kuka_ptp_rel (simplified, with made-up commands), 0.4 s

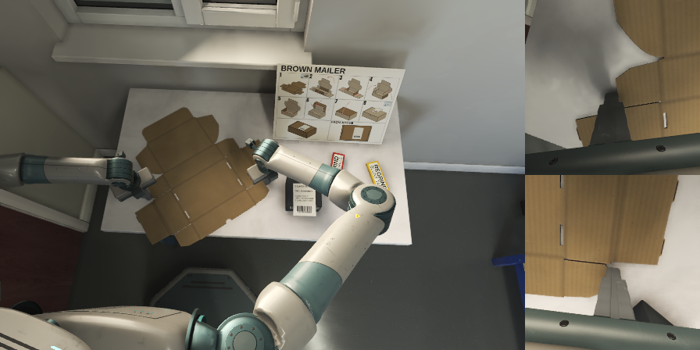R joints 65 44 -96 98 67 -70 24, 562 -267 812, 1 -1 -100, 56 -83 1, 0. L joints 69 36 -107 110 62 -69 116, 486 160 812, 0 0 -100, 56 -83 1, 0. Torso joints 828. Base. Camera 177 -262 1969, 33 1 -94, 4 -100 0

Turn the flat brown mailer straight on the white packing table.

R: PTP_REL {A1 -3.71, A2 -0.69, A3 0.12, A4 11.62, A5 -7.02, A6 -4.26, A7 25.51}
R: GRIP(0.2)
L: PTP_REL {A1 2.33, A2 3.63, A3 -1.47, A4 -4.58, A5 4.17, A6 3.68, A7 -21.11}
L: GRIP(0.4)
